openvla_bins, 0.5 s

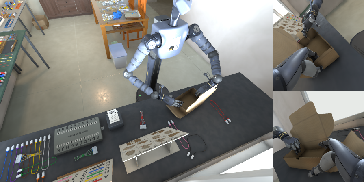R 379 75 1135, 84 0 54, 47 52 -72, 96, tips 15 -11 123, 21 104 125, 4 105 125, -14 106 121, -28 102 103. L 595 40 1196, -2 62 79, 89 -35 29, 4, tips 17 -36 123, 23 -56 124, 6 -55 122, -10 -44 54, -22 -42 50. Base. Camera 1012, 2 -60 -80

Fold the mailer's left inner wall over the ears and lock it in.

128 128 128 128 128 128 255 128 128 128 128 128 128 128 128 128 129 127 128 128 128 128 128 131 132 128 129 127 0 128 127 128 128 128 128 128 128 128 128 128 128 128 128 128 128 128 128
